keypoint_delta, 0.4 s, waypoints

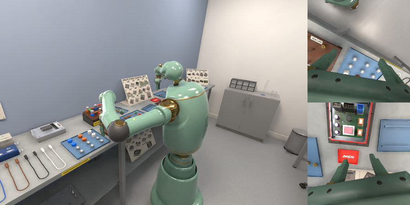R 80 454 1589, 6 100 -4, -31 -3 -95, 56. L -245 503 773, -1 100 0, -35 0 -94, 110. Base. Camera 627, 2 37 93, 100 -7 0

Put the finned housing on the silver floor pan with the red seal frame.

R498500499500499500500500500 L498501499501501499500500499 B523546567
